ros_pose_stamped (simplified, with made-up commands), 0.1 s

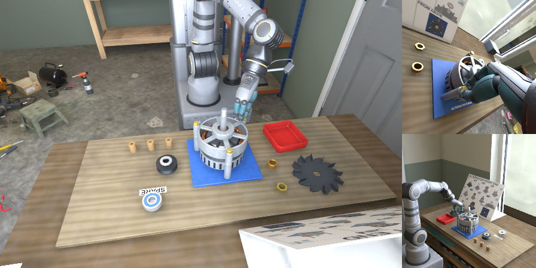R 419 59 128, -1 0 -100, 70 -72 -1, 2, tips 13 28 104, 13 49 105, 6 37 58. Base. Camera 913 -127 527, -74 10 -67, 14 99 -1
pose: {position: {x: 0.4187, y: 0.0588, z: 0.1283}, orientation: {x: -0.927, y: -0.376, z: 0.006, w: 0.004}}
gripper: {position: 0.0018}
thumb: {thumb_x: 0.0131, thumb_y: 0.0284, thumb_z: 0.1045}
index: {index_x: 0.0132, index_y: 0.0488, index_z: 0.1054}
middle: {middle_x: 0.0056, middle_y: 0.0368, middle_z: 0.0582}
base: {forward: 0.0000, left: 0.0000, turn_left: 0.000}

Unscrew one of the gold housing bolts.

pose: {position: {x: 0.4192, y: 0.0586, z: 0.1293}, orientation: {x: -0.754, y: -0.657, z: 0.003, w: 0.003}}
gripper: {position: 0.0000}
thumb: {thumb_x: 0.0138, thumb_y: 0.0410, thumb_z: 0.1006}
index: {index_x: 0.0153, index_y: 0.0365, index_z: 0.1007}
middle: {middle_x: 0.0055, middle_y: 0.0367, middle_z: 0.0571}
base: {forward: -0.0001, left: -0.0001, turn_left: -0.001}
